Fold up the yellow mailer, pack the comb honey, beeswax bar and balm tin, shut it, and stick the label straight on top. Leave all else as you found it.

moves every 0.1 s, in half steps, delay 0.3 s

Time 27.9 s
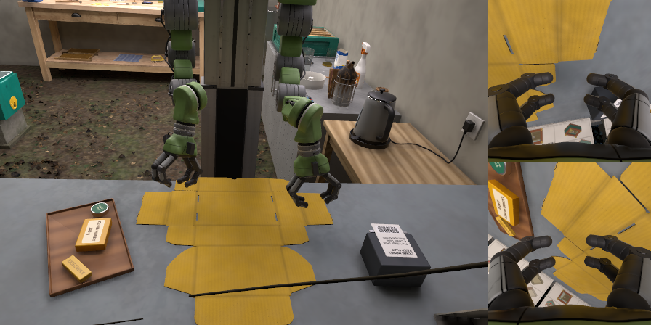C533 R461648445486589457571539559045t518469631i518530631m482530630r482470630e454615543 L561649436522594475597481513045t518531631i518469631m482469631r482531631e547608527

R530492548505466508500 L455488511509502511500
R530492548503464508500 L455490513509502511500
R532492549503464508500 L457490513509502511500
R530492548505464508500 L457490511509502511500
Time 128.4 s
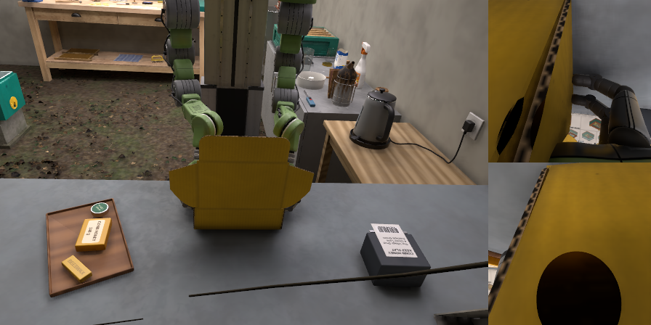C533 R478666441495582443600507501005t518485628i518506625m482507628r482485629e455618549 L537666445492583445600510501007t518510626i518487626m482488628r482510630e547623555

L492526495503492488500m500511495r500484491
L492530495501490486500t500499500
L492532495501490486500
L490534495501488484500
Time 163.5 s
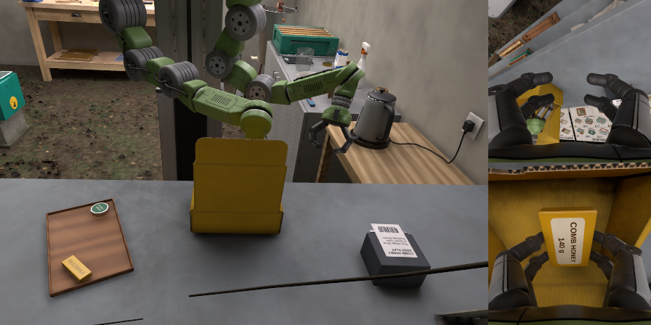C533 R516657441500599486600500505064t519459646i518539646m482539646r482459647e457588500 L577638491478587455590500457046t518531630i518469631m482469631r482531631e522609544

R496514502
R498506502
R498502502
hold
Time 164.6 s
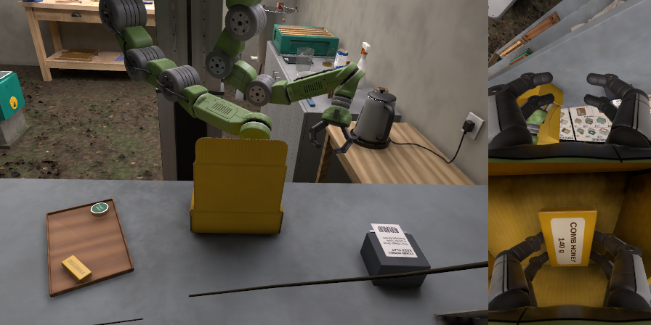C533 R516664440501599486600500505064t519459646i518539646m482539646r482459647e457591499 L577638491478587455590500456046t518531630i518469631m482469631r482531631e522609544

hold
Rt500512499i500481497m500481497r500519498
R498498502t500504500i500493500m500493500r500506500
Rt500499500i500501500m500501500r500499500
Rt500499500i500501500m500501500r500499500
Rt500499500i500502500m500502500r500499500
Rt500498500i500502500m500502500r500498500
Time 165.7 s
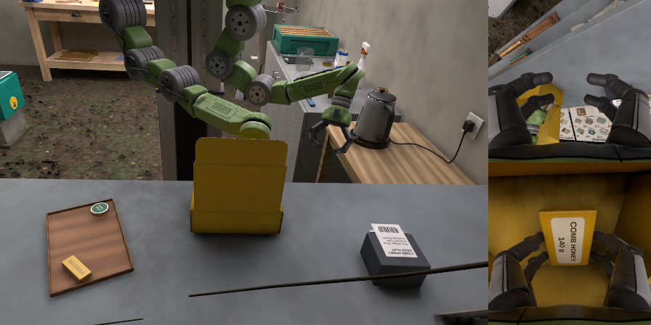C533 R516664441501599486600500505071t519455647i518542647m482542647r482455647e457591500 L577638491478587455590500456046t518531630i518469631m482469631r482531631e522609544

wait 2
R498496502
R498486502
R496472504
R492452505
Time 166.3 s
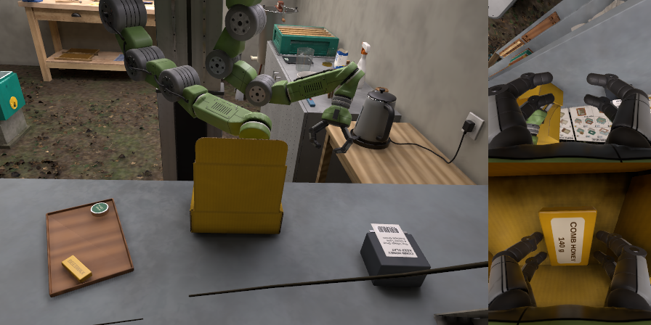C533 R516664441501599486600500505081t519451647i518548647m482548647r482451647e457591500 L577638491478587455590500456046t518531630i518469631m482469631r482531631e522609544

R487432509
R483420513
R478420520
R465434533
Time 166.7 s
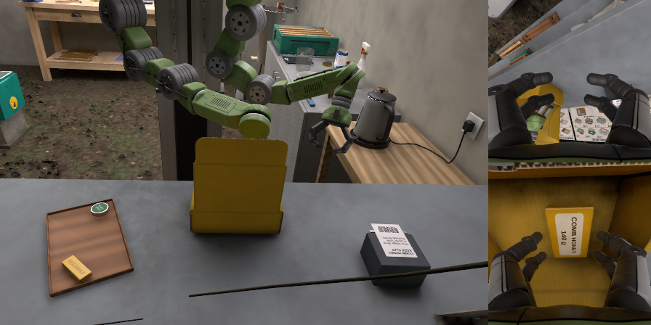C533 R515657441501599486600499505081t519451647i518548647m482548647r482451647e456590500 L578638491478587455590500456046t518531630i518469631m482469631r482531631e522609544

R450452548
R428476555
R412490553
R415498534
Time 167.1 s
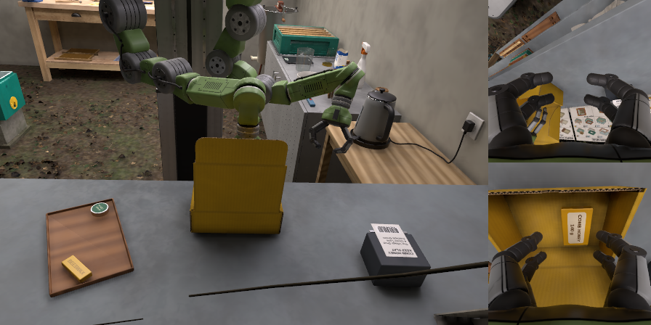C533 R511643445502599485600499505081t519451647i518548647m482548647r482451647e451587505 L578638491478587455590500456046t518531630i518469631m482469631r482531631e522609544

R427500515
R436502503
R438502499
R438500499
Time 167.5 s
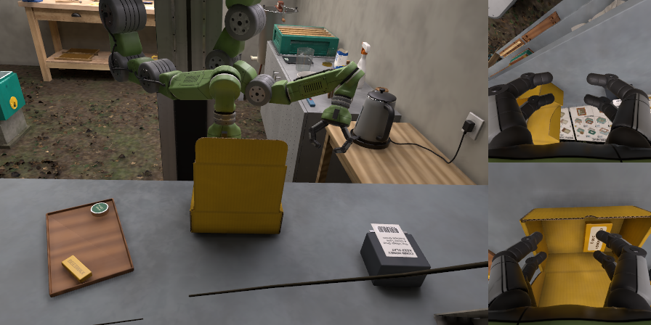C533 R493639455502599485600499505081t519451647i518548647m482548647r482451647e437592515 L577638491478587455590500456046t518531630i518469631m482469631r482531631e523609544

R436500501
R436500501
R432500499
R417500488500498502500
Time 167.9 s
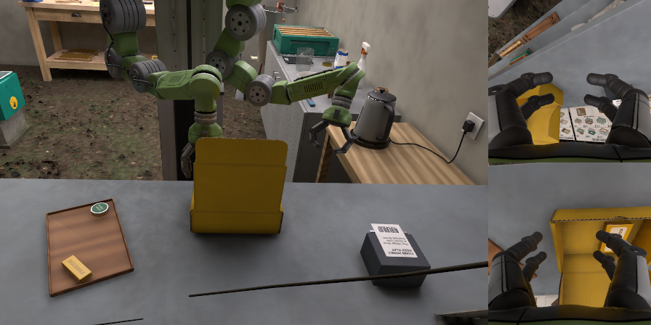C533 R480640455502599486600499505081t519451647i518549647m482548647r482451647e429594519 L578638491478587455590500456046t518531630i518469631m482469631r482531631e523609544

R402500474500492502500
R403500451500482500500
R417498430498474500500
R439498431498476502500
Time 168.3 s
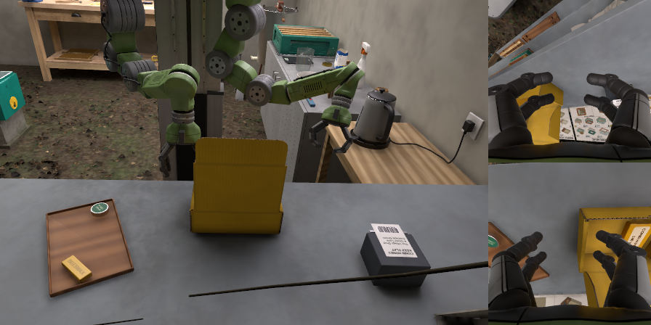C533 R464640453502599485600499506081t519451647i518548647m482548647r482451647e421595523 L577638491478587455590500456046t518531630i518469631m482469631r482531631e523609544

R456498443498480502500
R464498449498480500500
R466498451498482500500
R466498451496482500500
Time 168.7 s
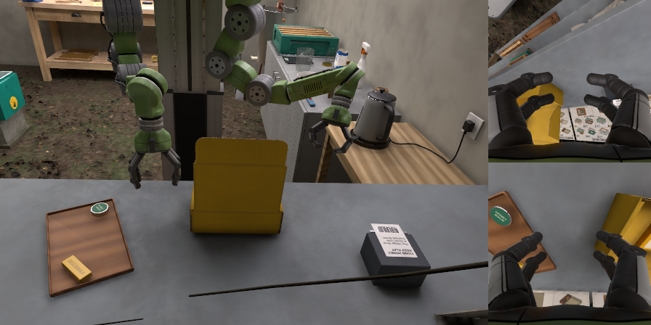C533 R449640439504599486597499523081t519451647i518548647m482548647r482451647e417597518 L577638491478587455590500457046t518531630i518469631m482469631r482531631e523609544

R466498451496482500500
R466498451498482500500
R466498451498482500500
R466498451496482500500
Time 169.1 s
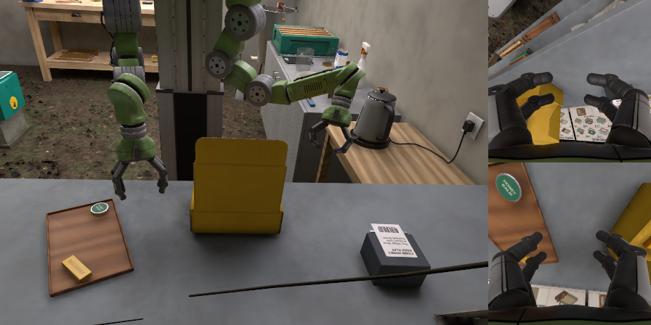C533 R443640430506599486594499535081t519451647i518548647m482548647r482451647e416597510 L577638491478587455590500457046t518531630i518469631m482469631r482531631e523609544

R464498451496482500500
R466498451498482500500
R466498451498482500500
R466498451496482500500
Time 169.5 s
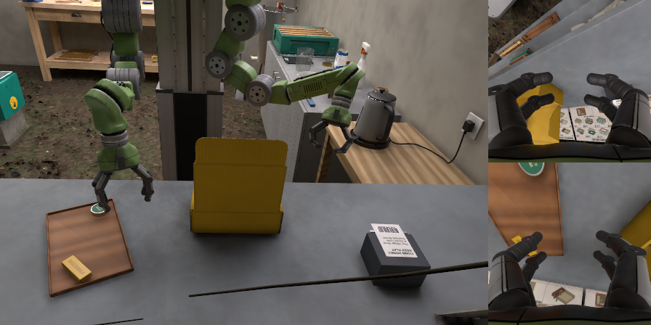C533 R435640418509599486587499549081t519451647i518548647m482548647r482451647e415595501 L577638491478587455590500457046t518531630i518469631m482469631r482531631e523609544

R466498451496482500500
R466498451498482500500
R464498447498482500500
R453498432496476498500
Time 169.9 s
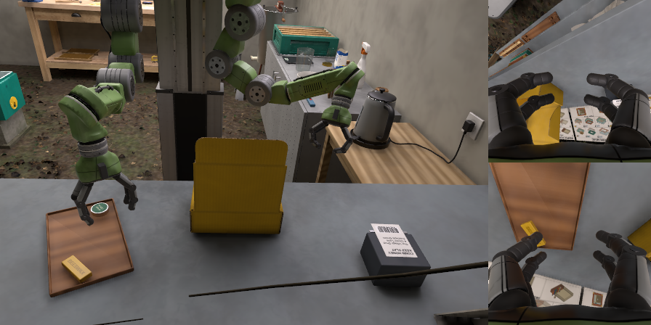C533 R428640407511598487580499560081t519451647i518548647m482548647r482451647e412593492 L577638491478587455590500457046t518531630i518469631m482469631r482531631e523609544

R446498420496470498500
R453498432496474500500
R467498455496484500500
R483498481
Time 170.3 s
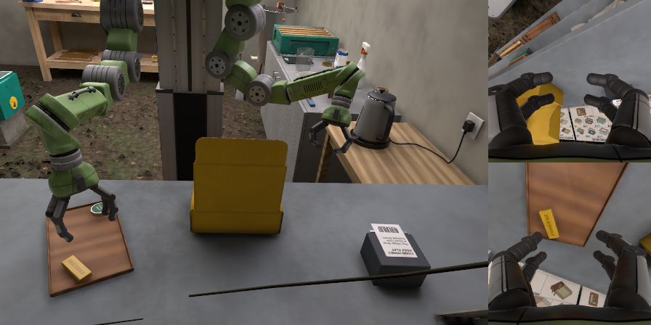C533 R419640393514598488568499573081t519451647i518549647m482548647r482451647e409587480 L577638491478587455590500457046t518531630i518469631m482469631r482531631e523609544

R494496496496498502500
hold
hold
R500498502
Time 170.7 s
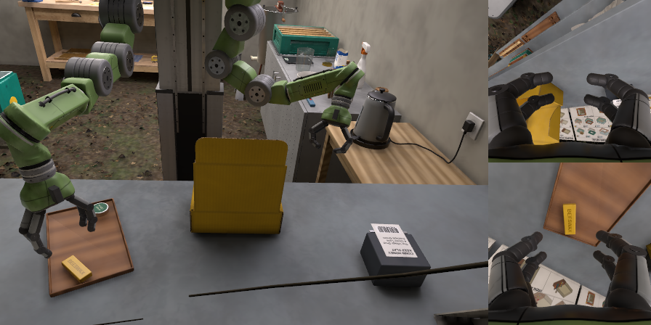C533 R413640385516598489560499580081t519451647i518549647m482548647r482451647e405579469 L577638490478587455590500456046t518531630i518469631m482469631r482531631e523609544

hold
R500500502t500507500i500495500m500494500r500505500
R500504502t500512500i500489500m500489500r500511500
R500510504t500512500i500488500m500488500r500511500
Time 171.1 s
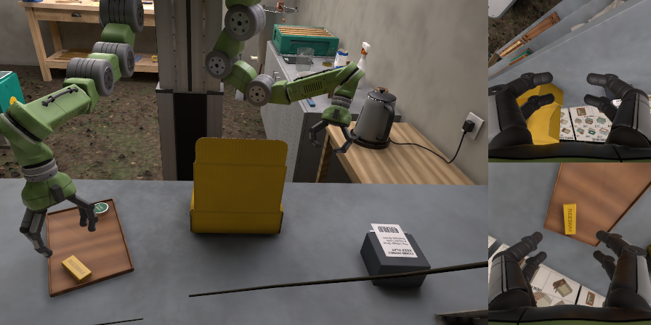C533 R413640385515598488560500580081t519451647i518549647m482548647r482451647e405580469 L577638491478587455590500456046t518531630i518469631m482469631r482531631e523609544

R500516504t500510500i500488500m500489500r500512500
R500522504t500503500i500495500m500495500r500505500
R500524502t500508499i500488498m500487498r500513498
R498524502t500501500i500499500m500499500r500501500
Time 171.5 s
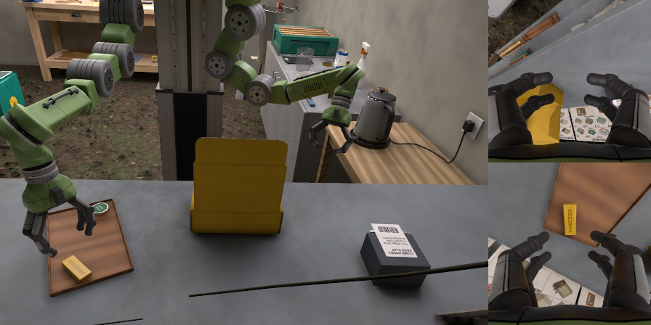C533 R413642385515598488560500580059t519463647i518538647m482538647r482461647e405580470 L577638491478587455590500456046t518531630i518469631m482469631r482531631e523609544

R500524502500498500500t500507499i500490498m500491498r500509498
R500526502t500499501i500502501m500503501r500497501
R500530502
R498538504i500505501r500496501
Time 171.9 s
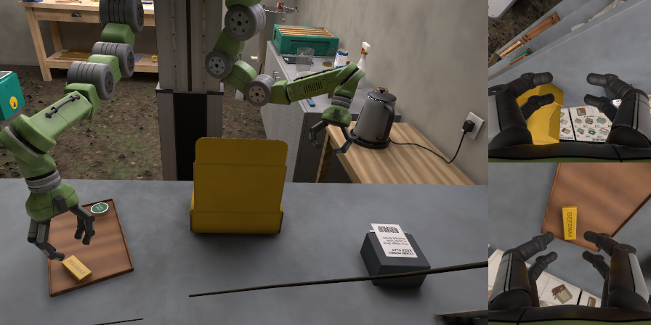C533 R414646385515598488560500580044t519469646i518530646m482529646r482471646e405582469 L577638491478587455590500456046t518531630i518469631m482469631r482531631e523609544

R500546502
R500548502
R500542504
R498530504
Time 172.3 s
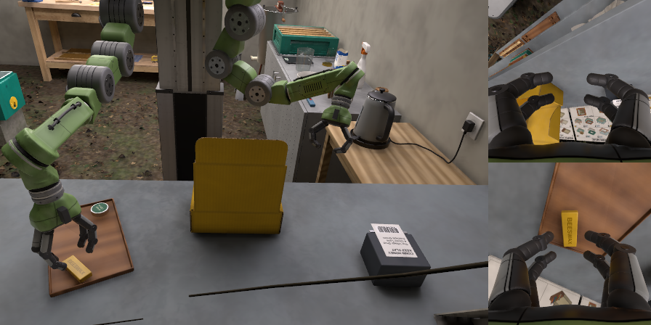C533 R414655385515598489559500580046t519469647i518531647m482531647r482468647e405584469 L577638491478587455590500456046t518531630i518469631m482469631r482531631e523609544

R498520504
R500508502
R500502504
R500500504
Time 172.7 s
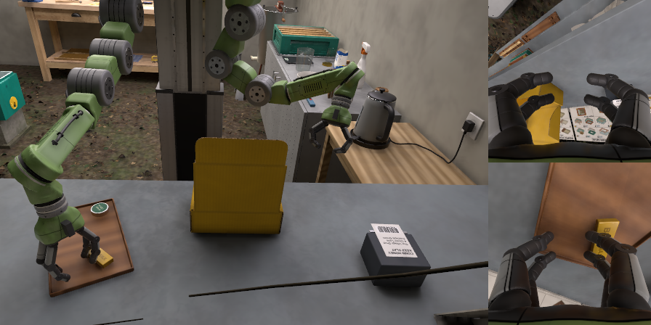C533 R414663384515598489559500581047t519469647i518532647m482532647r482468647e405586468 L577638491478587455590500456046t518531630i518469631m482469631r482531631e523609544

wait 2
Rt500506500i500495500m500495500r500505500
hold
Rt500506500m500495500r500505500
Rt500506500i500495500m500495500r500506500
